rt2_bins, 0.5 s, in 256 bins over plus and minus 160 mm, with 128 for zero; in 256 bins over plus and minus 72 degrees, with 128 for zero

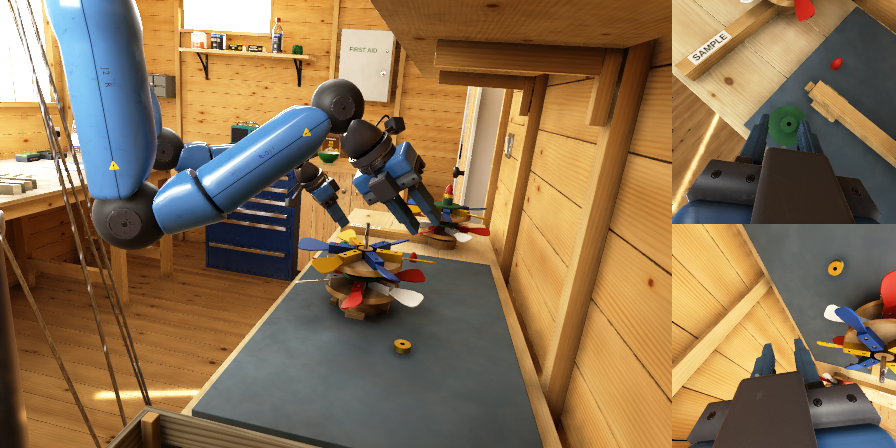R 506 -372 255, 64 -23 -73, -35 76 -55, 30. L 682 123 106, 60 -13 -79, -23 -97 -1, 42. Base. Camera 16 -865 432, 53 80 -27, 84 -53 8

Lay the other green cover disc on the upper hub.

0 128 128 128 128 128 128 174 138 115 108 128 128 126 142 128 128 128
